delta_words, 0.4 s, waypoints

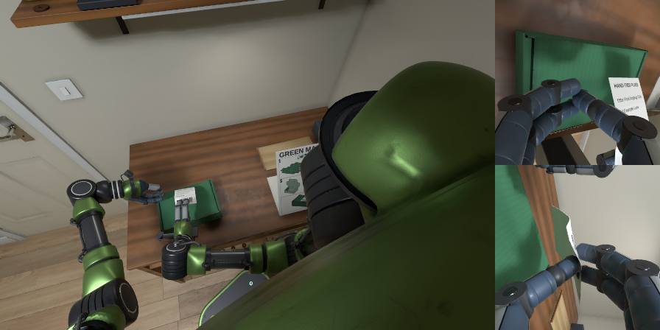R -223 735 305, -17 18 97, -3 -98 18, 0, tips 0 -6 143, 12 7 146, -12 6 144. L -331 763 350, 45 87 21, 79 -50 36, 0, tips 0 4 144, 12 -6 146, -12 -4 147. Base. Head -41 57. Camera 1709, 0 84 54, 100 0 0

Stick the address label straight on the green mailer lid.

R right 1 away 2t500511495i500486493m500485492 L right 0 tipaway 0t500499499i500500500m500501499 B500500500
